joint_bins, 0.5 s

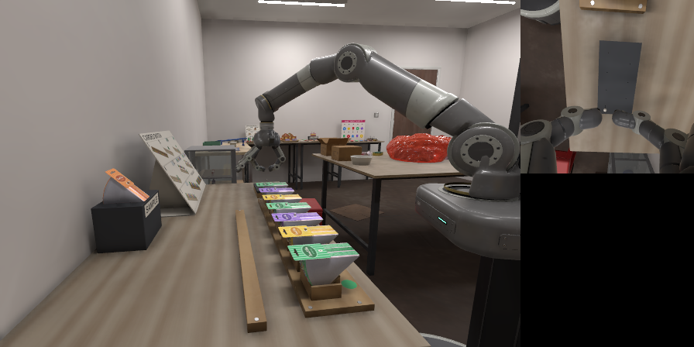R joints 31 47 -8 62 -17 84 -81, 630 -397 872, 1 1 -100, 95 31 1, 12, tips 0 -19 158, 30 125 157, 0 17 160, -30 124 157. Torso joints 620. Base. Camera 453 682 1071, 18 -96 -19, -98 -18 -1

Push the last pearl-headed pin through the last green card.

132 142 129 117 130 125 126 21 128 128 128 128 128 128 128 128 128 128 128 128 128 128 128 128
